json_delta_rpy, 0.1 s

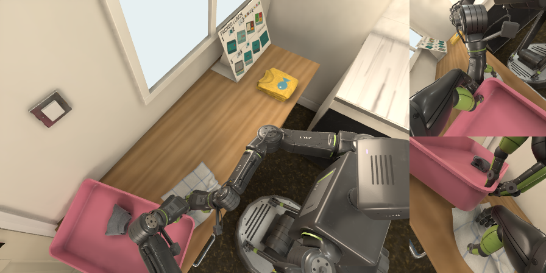R 419 254 29, 1 1 -100, 89 46 1, 56, tips 15 11 125, 21 82 125, 4 83 126, -13 84 122, -27 85 109. L 442 317 123, 0 -2 -100, 8 100 -2, 0, tips 16 -41 123, 19 -55 125, 5 -50 125, -12 -44 119, -27 -51 109. Base. Camera 275 387 980, 30 -39 -87, -80 -60 -1

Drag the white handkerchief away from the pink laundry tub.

{"right": {"position": {"x": 0.8, "y": 0.8, "z": -5.3}}}
